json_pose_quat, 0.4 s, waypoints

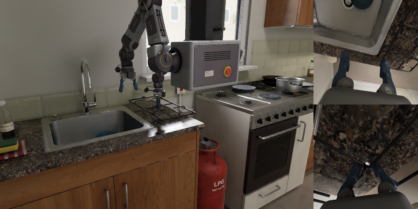R 360 55 221, 0 0 -100, 76 -65 0, 20. L 254 295 378, 0 0 -100, 0 -100 0, 72. Base. Camera -799 714 616, 84 -47 -28, -49 -87 -2
{"right": {"position": [0.360, 0.055, 0.221], "rotation": [0.001, -0.907, -0.421, 0.001], "gripper": 0.020}, "left": {"position": [0.254, 0.295, 0.378], "rotation": [0.000, -1.000, 0.000, 0.000], "gripper": 0.072}, "base": [0.000, 0.000, 0.000]}

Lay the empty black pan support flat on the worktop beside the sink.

{"right": {"position": [0.360, 0.055, 0.189], "gripper": 0.000}, "left": {"position": [0.254, 0.295, 0.379]}}
